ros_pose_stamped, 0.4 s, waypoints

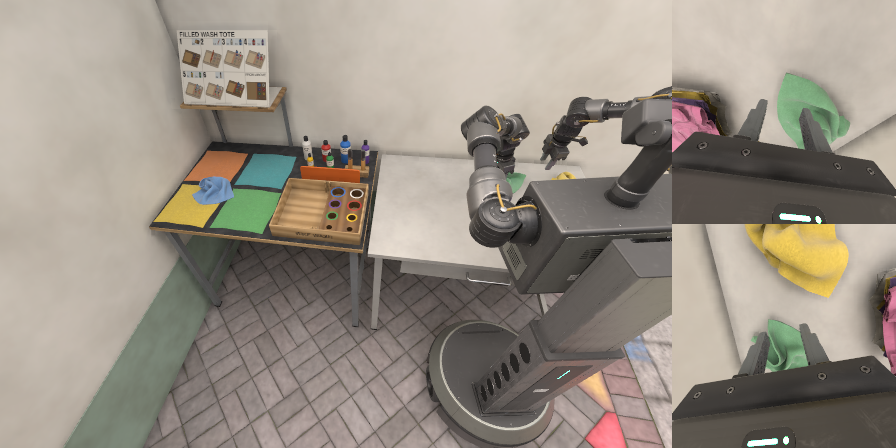R 647 -245 926, 19 -7 -98, -98 -2 -19, 43. L 595 -34 891, 3 -17 -99, 99 11 1, 46. Base. Camera -486 644 1855, 67 3 -74, -2 -100 -6
right_pose: {position: {x: 0.6474, y: -0.2450, z: 0.9264}, orientation: {x: -0.709, y: 0.698, z: -0.093, w: 0.044}}
right_gripper: {position: 0.0433}
left_pose: {position: {x: 0.5950, y: -0.0341, z: 0.8915}, orientation: {x: 0.666, y: 0.741, z: -0.053, w: 0.068}}
left_gripper: {position: 0.0461}
base: {forward: 0.0000, left: 0.0000, turn_left: 0.000}

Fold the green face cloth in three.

right_pose: {position: {x: 0.6684, y: -0.2286, z: 0.8909}, orientation: {x: -0.868, y: 0.487, z: -0.094, w: 0.013}}
left_pose: {position: {x: 0.5981, y: -0.0378, z: 0.8649}, orientation: {x: 0.701, y: 0.708, z: -0.050, w: 0.060}}
